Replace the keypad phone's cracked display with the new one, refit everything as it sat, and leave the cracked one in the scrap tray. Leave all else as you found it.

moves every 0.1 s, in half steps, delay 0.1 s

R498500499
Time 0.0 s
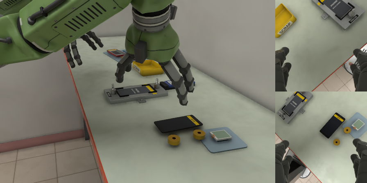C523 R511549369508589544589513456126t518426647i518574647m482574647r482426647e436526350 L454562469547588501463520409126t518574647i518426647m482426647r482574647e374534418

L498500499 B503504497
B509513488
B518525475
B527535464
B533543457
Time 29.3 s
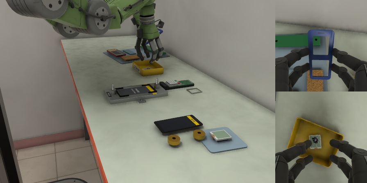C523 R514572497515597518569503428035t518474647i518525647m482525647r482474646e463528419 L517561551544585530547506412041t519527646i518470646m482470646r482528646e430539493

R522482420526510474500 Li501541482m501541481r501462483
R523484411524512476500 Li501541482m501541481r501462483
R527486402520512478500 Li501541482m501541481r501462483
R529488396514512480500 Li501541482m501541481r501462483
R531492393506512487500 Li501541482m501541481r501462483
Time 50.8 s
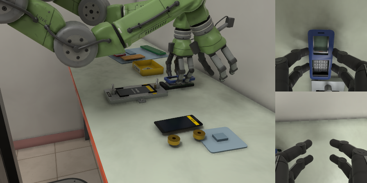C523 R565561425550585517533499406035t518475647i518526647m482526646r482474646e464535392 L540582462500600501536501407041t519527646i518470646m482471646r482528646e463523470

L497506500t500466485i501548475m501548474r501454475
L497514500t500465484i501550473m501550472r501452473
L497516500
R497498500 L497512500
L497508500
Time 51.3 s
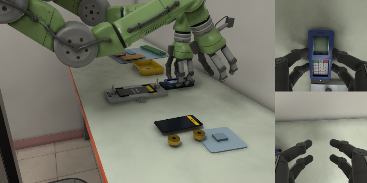C523 R565561425550585517533499406035t518475647i518526647m482526646r482474646e464535392 L540585462500600501536501407041t519527646i518470646m482471646r482528646e463524470

L496504499
L496504499i501549474m501549473r501453474
L496504502
L496508502499500502500
L494512501499500504500
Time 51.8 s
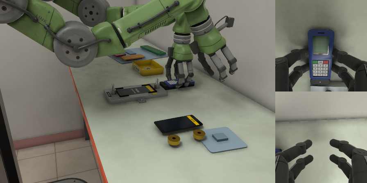C523 R565561425550585517533499406035t518475647i518526647m482526646r482474646e464535392 L540586462500600501536501407041t519527646i518470646m482471646r482527646e463524470

L492518501499500504500i501550473m501550472r501453474
L490524503498500506500m501550472r501452473
L489528502497500508500t499465484i501551472m501551471r501452473
L488534504499500509500t500464482m500551472r500451472
L486538502499500509500
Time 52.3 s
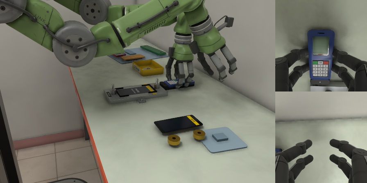C523 R564561425551585517533499406035t518475647i518526647m482526646r482474646e464535392 L540586462497600500536501407041t518527646i518470645m482471646r482527646e465522470

L484540501499500509500t500463482i500552472m500551471r500450471
L483540503t500463481i500553470m500553469r500449469
hold
hold
L487530501t500480493i500531490m500531489r500471489
L492518501499500504500t500500501i500501500m500501500r500500501
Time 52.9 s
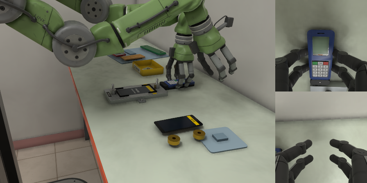C523 R564561425551585517533499406035t518475647i518526647m482526646r482474646e464535392 L540586462496600499536501407041t519527645i518470645m482470646r482527646e466522470

L494510501499500502500t500501500i500500501m500499500
L494504501500500500500t500501500i500499500m500499500r500501500
L497500500t500501500i500499500m500499500r500501500
Lt500502500i500498500m500499500r500502500
L497496500t500507501i500495501m500495501r500507500
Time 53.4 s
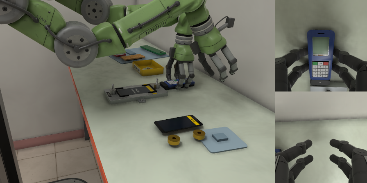C523 R565561425550585517533499406035t518475647i518526647m482526646r482474646e464535392 L540586462496600500536501407047t519530645i518467646m482467646r482530646e465522470

L497494500t500508501i500494501m500494501r500508500
L497488500t500505501i500496500m500496500r500506500
L497482500500500497500i500499500m500499500r500502500
L497476500501500496500
L494474501503500492500
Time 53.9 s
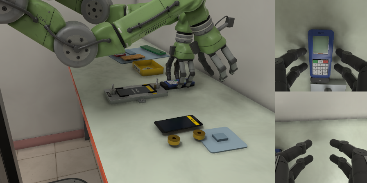C523 R565561425550585517533499406035t518475647i518526647m482526646r482474646e464535392 L540584462497600499536501407059t519537646i518462646m482463647r482537646e464522470

L494482501
hold
hold
hold
L497500500
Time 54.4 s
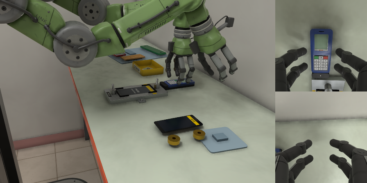C523 R565561425550585517533499406035t518475647i518526647m482526646r482474646e464535392 L540581462500600501536501407058t519537646i518463647m482463647r482537646e463523470

L497498500498500499500
L496488502499500492500
L494478505500500486500
L489470509499500480500
L487462515498500474500
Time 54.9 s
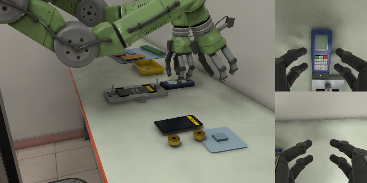C523 R565561425550585517533499406035t518475647i518526647m482526646r482474646e464535392 L540578463507600500536498407058t519537646i518463647m482463647r482537646e457527471

L480458525499500470500
L478458531500500466500
L477460533500500466500
Re502498501 L479464534500500468500e441538515
L480468528501500474500
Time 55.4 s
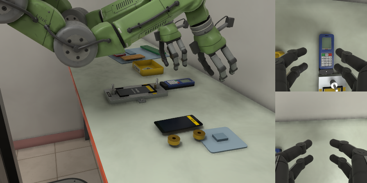C523 R565561425550585517533499406035t518475647i518526647m482526646r482474646e464534392 L535567470535594499533487407058t519537646i518463647m482463647r482537646e440537475

L484474523501500478500
L490480515499500484500
L493486510500500490500
L495492507500500493500
hold
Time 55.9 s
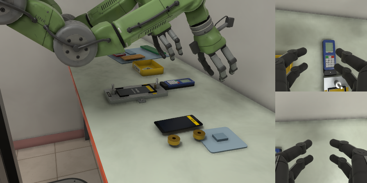C523 R565561425550585517533499406035t518475647i518526647m482526646r482474646e464534392 L533561474550587499531482407058t519537646i518463647m482463647r482537646e432541476

L497500500500500500500
hold
hold
hold
hold
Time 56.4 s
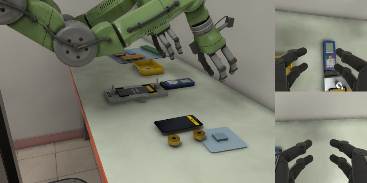C523 R565561425550585517533499406035t518475647i518526647m482526646r482474646e464534392 L533561474550587499531481407058t519537646i518463647m482463647r482537646e432541476

L498500499
hold
hold
hold
hold
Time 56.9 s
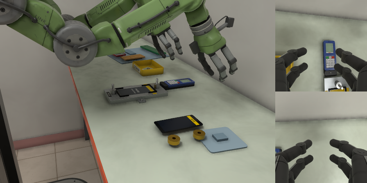C523 R565561425550585517533499406035t518475647i518526647m482526646r482474646e464534392 L533561474550587499531481407058t519537646i518463647m482463647r482537646e432541476

done
